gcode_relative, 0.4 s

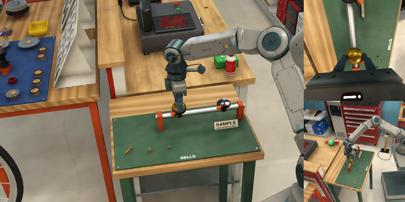R 654 95 107, -1 0 -100, -93 36 0, 52. Camera -450 691 1080, 73 -32 -60, -46 -89 -8

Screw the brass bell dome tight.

G91 G1 X-0.3 Y0.1 Z2.8 A0.2 B-0.2 C9.3 S67.1
